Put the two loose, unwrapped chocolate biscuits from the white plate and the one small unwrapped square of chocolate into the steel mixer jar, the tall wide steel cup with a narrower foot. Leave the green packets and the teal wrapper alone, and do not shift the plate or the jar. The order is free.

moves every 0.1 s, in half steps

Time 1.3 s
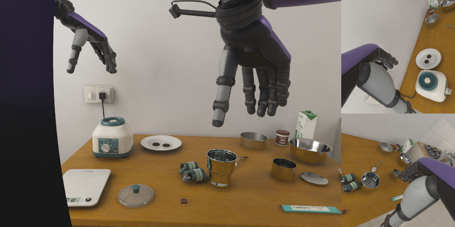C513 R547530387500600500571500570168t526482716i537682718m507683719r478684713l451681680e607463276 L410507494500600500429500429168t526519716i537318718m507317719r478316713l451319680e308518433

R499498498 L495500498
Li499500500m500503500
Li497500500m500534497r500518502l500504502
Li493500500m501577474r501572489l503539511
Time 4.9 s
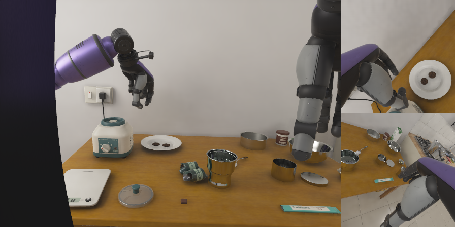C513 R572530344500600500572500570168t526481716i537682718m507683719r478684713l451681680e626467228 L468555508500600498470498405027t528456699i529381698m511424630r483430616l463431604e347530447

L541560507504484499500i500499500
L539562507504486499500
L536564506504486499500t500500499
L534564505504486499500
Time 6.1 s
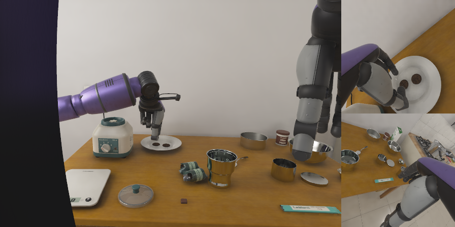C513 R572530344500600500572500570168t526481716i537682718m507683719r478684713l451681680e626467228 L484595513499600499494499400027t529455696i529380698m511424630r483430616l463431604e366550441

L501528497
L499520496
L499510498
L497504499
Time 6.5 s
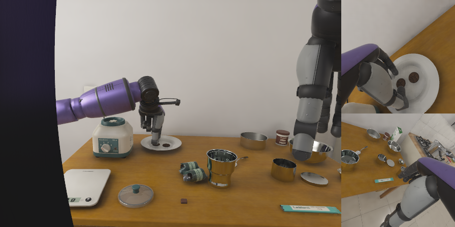C513 R572530344500600500571500570168t526481716i537682718m507683719r478684713l451681680e626467228 L484601513500600500494500400027t529455696i529380698m511424630r483430616l463431604e366552440

L497500499
hold
hold
hold
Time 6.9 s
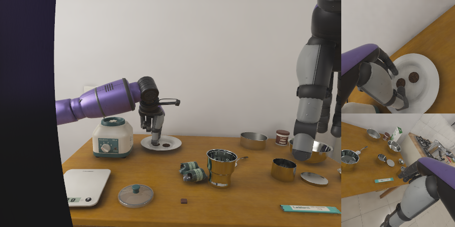C513 R572530344500600500572500570168t526481716i537682718m507683719r478684713l451681680e626467228 L484601513500600500494500400027t529455696i529380698m511424630r483430616l463431604e365552440

hold
R497496497 L497496497
hold
hold
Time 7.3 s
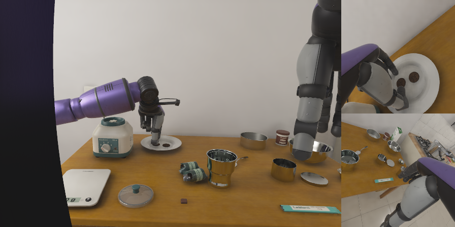C513 R571529344500600500572500570168t526481716i537682718m507683719r478684713l451681680e626467227 L484601512500600500494500400027t529455696i529380698m511424630r483430616l463431604e365552440

hold
hold
L500498500
L499502503
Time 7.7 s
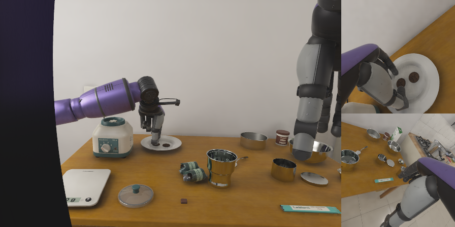C513 R571530344500600500572500570168t526481716i537682718m507683719r478684713l451681680e626467227 L484601513500600500494500400027t529455696i529380698m511424630r483430616l463431604e365552440

L499506503
L496508501
L496508501
L498508501500500500500
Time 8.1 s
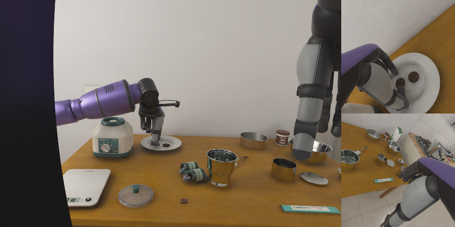C513 R571530344500600500571500570168t526481716i537682718m507683719r478684713l451681680e626467227 L484603513500600500494500400027t529455696i529380698m511424630r483430616l463431604e365553439

L498508501
L498508501
L499508498
L499508498
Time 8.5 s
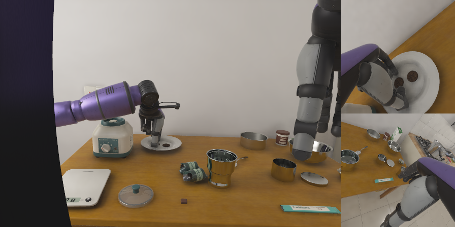C513 R571530344500600500571500570168t526481716i537682718m507683719r478684713l451681680e626467227 L484605513500600500494500400027t529455696i529380698m511424630r483430616l463431604e365553439

L497508499
L497508499
R499498498 L499498498
hold
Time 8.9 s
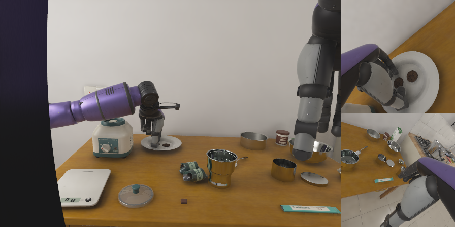C513 R572530344500600500571500570168t526481716i537682718m507683719r478684713l451681680e626467227 L484606514500600500494500400027t529455696i529381698m511424630r483430616l463431604e365554439

hold
hold
hold
hold
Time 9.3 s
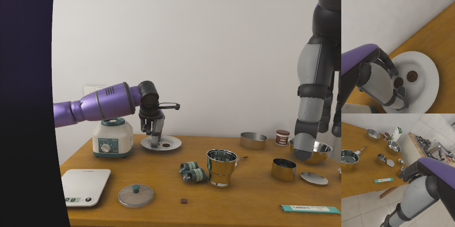C513 R572529344500600500572500570168t526481716i537682718m507683719r478684713l451681680e626467227 L484606514500600500494500400027t529455696i529380698m511424630r483430616l463431604e365554439

Lt500498500i500503500
L497500499t500495500i500505500
hold
L497502499i500505500
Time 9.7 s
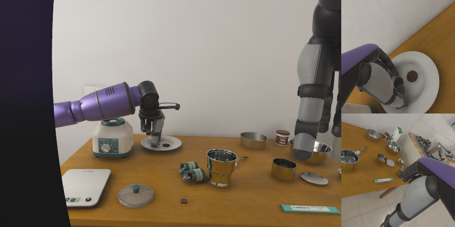C513 R572530344500600500572500570168t526481716i537682718m507683719r478684713l451681680e626467227 L484606514500600500494500400020t529451696i529384698m511424630r483430616l463431604e365554439

L497504497t501494500i501505500
L497504497
Lt500496500i500504501
L499504498t500502500i499500500
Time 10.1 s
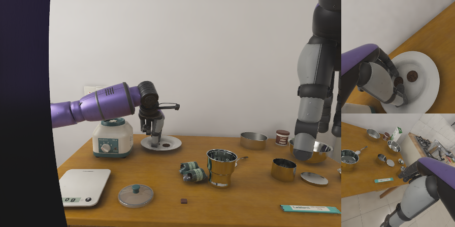C513 R572529344500600500572500570168t526481716i537682718m507683719r478684713l451681680e626467227 L484606514500600501494501400015t529447696i530388698m511424630r483430616l463431604e365554438

Lt500499499i500503499m500500497r500500497l500500498
Lt501495498i501505498m500501494r500500495l501500495
Lt500497499i500503499r500500495
Lt500496499i500504500m500500494r500500495l501499496
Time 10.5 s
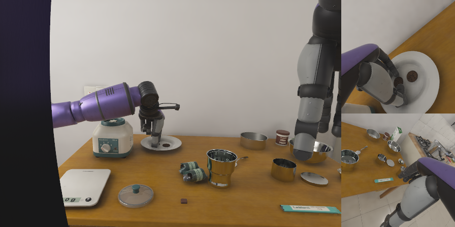C513 R572530344500600500572500570168t526481716i537682718m507683719r478684713l451681680e626467227 L484606514500600500494500400015t529448695i530388697m511425624r483430611l463431600e365554438

Li501505499m500500494r500499495l501499496
Lt501495499m500500494r500499495l501499496
Lt501494498i501506498m500500495r500499495l500499496
L499502496t501493498m500499496r499499495l500499496
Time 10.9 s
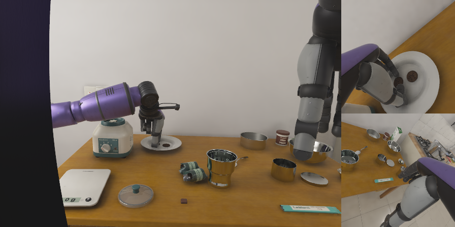C513 R572529344500600500572500570168t526481716i537682718m507683719r478684713l451681680e626467227 L484606514500600500494500400015t529448696i530389697m511425617r483429605l463429594e365554438

L500496494t501492498i501507498m500499496r499499496l500499496
L502488493m500499496r499498496l500499497
L505476490m500499496l500498497
L508464487i501508497m500498497r500498497
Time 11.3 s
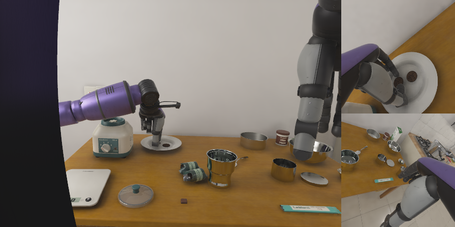C513 R572530344500600500572500570168t526481716i537682718m507683719r478684713l451681680e626467227 L485603512500600500494500400015t529447696i530389697m511423612r482427600l462427590e366554439

L512456481498500501500
L517452475m500498499r500497498
L524448466498502501500
L531444457
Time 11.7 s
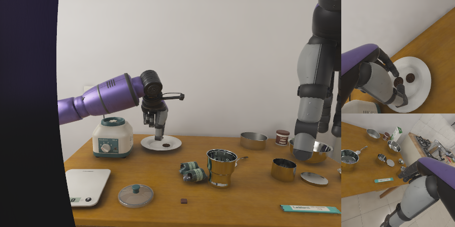C513 R572530344500600500572500570168t526481716i537682718m507683719r478684713l451681680e626467227 L489592506501600500494500400016t529447696i530389697m511421610r483425598l461427589e370552440

L540440445498504501500e565490509
L547442436499504503500e571490509
L552446431499504503500e578494504
L554456425497506503500e583498500
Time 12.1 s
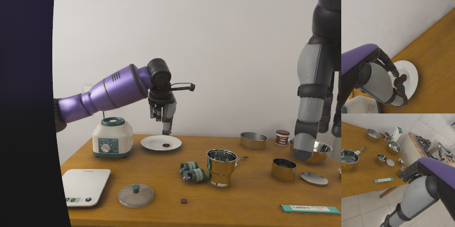C513 R572530344500600500572500570168t526481716i537682718m507683719r478684713l451681680e626467227 L500580492501600501491501400016t529447696i530389697m511421610r483425598l461427589e380551441

L558460424496506501500e583498496
L559466422496506501500
L560470419496506501500
L560474417496506501500
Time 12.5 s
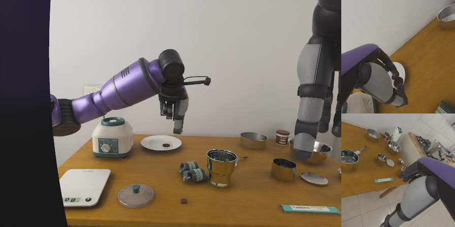C513 R572529344500600500572500570168t526481716i537682718m507683719r478684713l451681680e626467227 L513573475501600500488500401016t529447696i530389697m511421610r483425598l461427589e395551440

L562480416498508501500
L562484416498508501500e578492487
L561490415498506501500e567466504
L562492416498506501500e559446515
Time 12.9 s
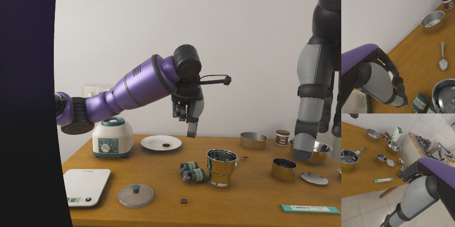C513 R572529344500600500572500570168t526481716i537682718m507683719r478684713l451681680e626467227 L527571457500600501484501401016t529447696i530389697m511421610r483425598l461427589e409549438

L560496417e560446513
L560500417496506499500e561456504
L558506418e561470493
R497498499 L555508423495506498500e559478487
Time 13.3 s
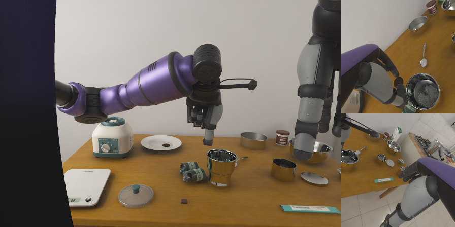C513 R572530344500600500572500570168t526481716i537682718m507683719r478684713l451681680e626467227 L540572439499600501481501402016t529447696i530389697m511421610r483425598l461427589e423538440

L546512433e551490482
L536512445495504498500e540498481
L524512460e528502484
L516510473e519506487
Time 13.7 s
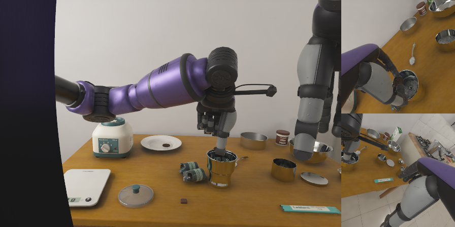C513 R572530344500600500572500570168t526481716i537682718m507683719r478684713l451681680e626467227 L548575428499600500479500402016t529447696i530389697m511421610r483425598l461427589e432536436

L510504486
hold
hold
L497498499
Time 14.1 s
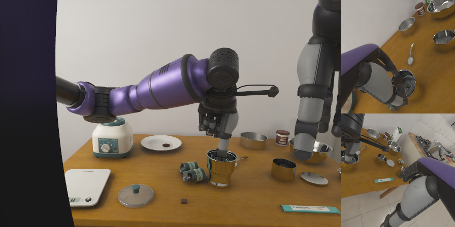C513 R572530344500600500571500570168t526481716i537682718m507683719r478684713l451681680e626467227 L549576427500600499479499402016t529447696i530389697m511421610r483425598l461427589e433537435

hold
L499506498
L498514501
L498516501
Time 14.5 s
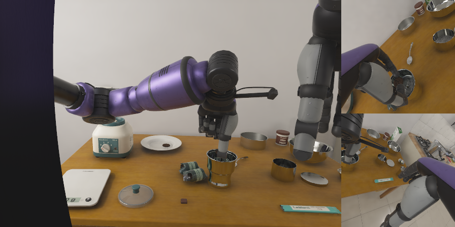C513 R572530344500600500572500570168t526481716i537682718m507683719r478684713l451681680e626467227 L549578427500600499479499402016t529447696i530389697m511421610r483425598l461427589e432538435

L497512499502500499500t501493498i501507498
L497506497t500497499i500503499
Lt500501500i500499500l500500501
L499498498t500502500i500498500l500500501
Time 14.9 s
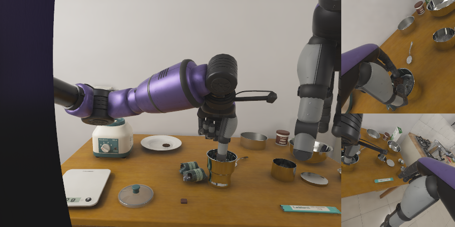C513 R572530344500600500571500570168t526481716i537682718m507683719r478684713l451681680e626467227 L549579427500600500479500402017t529448696i530389697m511421610r483425598l461427590e432539435

Lt500504500i500496500l501500500
Lt499505500i499495500m500501505r500501503l501501502
Lm500503511r500500506l502503508
Lt500502500m500503513r500502508l501502505
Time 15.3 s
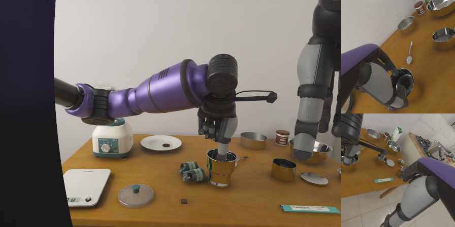C513 R572530344500600500571500570168t526481716i537682718m507683719r478684713l451681680e626467227 L549579427500600500479500402023t529453696i529383698m511423618r483425603l462429595e432539435

Lm500501512r500506508l502504506
Lm500500508r500505507l501503505
Lm500500505r500502508l501503505
Ll501500503
